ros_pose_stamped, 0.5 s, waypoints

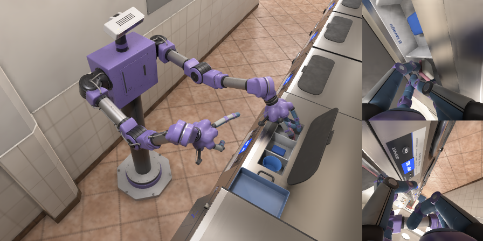R 726 -77 1294, 17 73 -66, -94 31 11, 60, tips 0 -32 179, -26 0 113, 0 48 178, -139 0 161. L 957 203 1268, 66 15 -74, -61 -47 -64, 0, tips 0 -26 162, 20 0 182, -1 -35 190, -37 -4 190. Camera 1054 -734 2217, -42 51 -75, 76 65 1
right_pose: {position: {x: 0.7256, y: -0.0767, z: 1.2937}, orientation: {x: -0.516, y: 0.751, z: 0.279, w: 0.304}}
right_gripper: {position: 0.0599}
right_thumb: {thumb_x: 0.0000, thumb_y: -0.0319, thumb_z: 0.1785}
right_index: {index_x: -0.0259, index_y: 0.0002, index_z: 0.1130}
right_middle: {middle_x: 0.0002, middle_y: 0.0476, middle_z: 0.1785}
right_ring: {ring_x: -0.1391, ring_y: 0.0003, ring_z: 0.1610}
left_pose: {position: {x: 0.9573, y: 0.2029, z: 1.2678}, orientation: {x: -0.814, y: 0.455, z: -0.269, w: 0.241}}
left_gripper: {position: 0.0000}
left_thumb: {thumb_x: 0.0000, thumb_y: -0.0263, thumb_z: 0.1620}
left_index: {index_x: 0.0204, index_y: 0.0000, index_z: 0.1819}
left_middle: {middle_x: -0.0008, middle_y: -0.0351, middle_z: 0.1903}
left_ring: {ring_x: -0.0368, ring_y: -0.0037, ring_z: 0.1904}

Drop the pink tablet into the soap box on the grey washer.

right_gripper: {position: 0.0604}
right_thumb: {thumb_x: 0.0000, thumb_y: -0.0322, thumb_z: 0.1786}
right_index: {index_x: -0.0258, index_y: 0.0001, index_z: 0.1132}
right_middle: {middle_x: 0.0002, middle_y: 0.0483, middle_z: 0.1787}
right_ring: {ring_x: -0.1401, ring_y: 0.0005, ring_z: 0.1603}
left_pose: {position: {x: 0.9578, y: 0.2027, z: 1.2646}, orientation: {x: -0.813, y: 0.457, z: -0.270, w: 0.241}}
left_thumb: {thumb_x: 0.0000, thumb_y: -0.0283, thumb_z: 0.1610}
left_index: {index_x: 0.0209, index_y: -0.0003, index_z: 0.1808}
left_middle: {middle_x: -0.0008, middle_y: -0.0332, middle_z: 0.1900}
left_ring: {ring_x: -0.0327, ring_y: -0.0037, ring_z: 0.1896}
